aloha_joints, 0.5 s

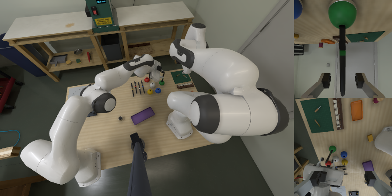R joints -27 -47 2 164 2 62 81, 326 -482 1101, 1 1 -100, -95 31 -1, 80. L joints 47 71 19 50 53 50 -101, 441 -407 930, -45 -74 -50, 86 -50 -3, 45. Camera -101 -26 1695, 44 -19 -88, -40 -92 0
[0.821, 1.237, 0.329, 0.870, 0.924, 0.875, -1.768, 0.56, -0.467, -0.825, 0.031, 2.870, 0.037, 1.089, 1.420, 1.00]

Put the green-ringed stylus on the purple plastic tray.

[0.824, 1.241, 0.330, 0.865, 0.924, 0.873, -1.768, 0.06, -0.467, -0.825, 0.030, 2.870, 0.037, 1.089, 1.420, 1.00]
